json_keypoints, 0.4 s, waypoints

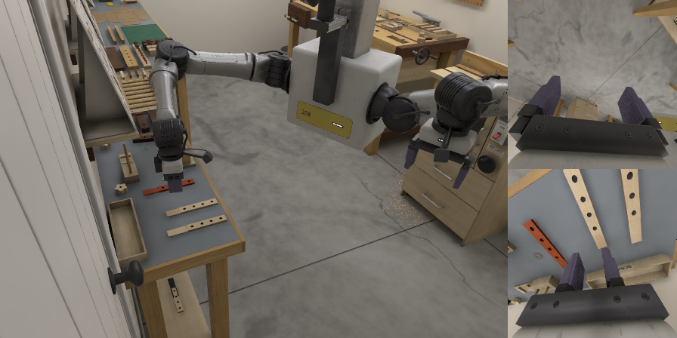R 566 -191 102, -1 0 -100, 60 80 -1, 32. L 322 410 316, 0 0 -100, 0 -100 0, 94. Base. Camera 1080 531 784, -62 -52 -59, -65 76 2
{"right": {"points": [567.1, -191.0, 221.8, 550.3, -211.7, 102.0, 581.7, -170.4, 101.7]}, "left": {"points": [322.4, 409.8, 436.4, 322.4, 353.0, 316.3, 322.3, 467.0, 316.5]}, "base": [0.0, 0.0, 0.000]}

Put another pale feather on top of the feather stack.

{"right": {"points": [626.4, -114.9, 184.4, 616.2, -138.3, 64.3, 637.7, -91.1, 64.4]}, "left": {"points": [322.2, 410.2, 436.2, 322.3, 353.2, 316.2, 322.2, 467.2, 316.2]}, "base": [0.1, 0.0, 0.000]}
